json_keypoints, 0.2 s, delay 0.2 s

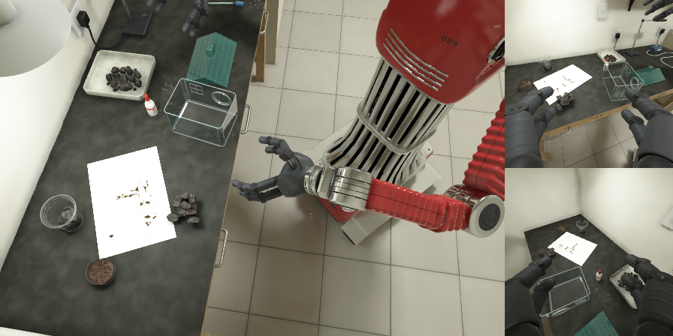R 609 -397 1099, 82 17 -55, 21 -98 2, 108, tips 18 -62 146, 18 62 147, -18 62 147, -18 -62 147. L 666 19 1011, 38 -80 -46, -91 -42 -1, 106, tips 18 61 147, 18 -61 147, -18 -61 147, -18 61 147. Camera 887 331 1808, -24 -35 -90, -81 59 -1
{"right": {"points": [511.2, -416.9, 1165.0, 595.5, -334.4, 1097.2, 623.0, -459.5, 1100.2], "thumb": [18.4, -62.2, 146.4], "index": [18.4, 61.9, 146.9], "middle": [-18.4, 61.9, 146.9], "ring": [-18.4, -61.8, 146.9]}, "left": {"points": [620.8, 115.3, 1066.7, 609.0, -7.6, 1010.7, 723.2, 45.7, 1011.5], "thumb": [18.4, 61.3, 146.9], "index": [18.4, -60.7, 146.6], "middle": [-18.4, -60.7, 146.6], "ring": [-18.4, 60.7, 146.6]}}

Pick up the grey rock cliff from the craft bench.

{"right": {"points": [560.6, -402.6, 1135.0, 636.3, -311.3, 1067.7, 674.9, -435.0, 1068.0], "thumb": [18.4, -62.7, 146.3], "index": [18.4, 63.0, 146.7], "middle": [-18.4, 63.0, 146.7], "ring": [-18.4, -63.0, 146.7]}, "left": {"points": [691.2, 72.0, 1023.5, 699.9, -50.1, 964.8, 803.4, 23.6, 964.4], "thumb": [18.4, 61.6, 146.8], "index": [18.4, -61.6, 146.3], "middle": [-18.4, -61.6, 146.3], "ring": [-18.4, 61.6, 146.3]}}
